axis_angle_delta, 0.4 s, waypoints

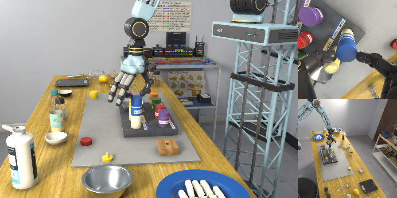R 687 45 1074, 0 1 -100, 98 19 0, 38, tips 0 -34 159, 30 106 171, 0 28 160, -30 105 171. Base. Camera 1219 1116 1455, -46 -83 -31, -88 48 2

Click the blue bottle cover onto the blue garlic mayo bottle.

position: 0.2 0.4 2.0; rotation: -0.40 0.39 0.83 0.7; gripper: 5.2; thumb: 0.0 -0.8 0.5; index: 0.0 0.8 -0.5; middle: 0.0 0.9 0.3; ring: 0.0 0.8 -0.5
base: 0.0 0.0 0.0
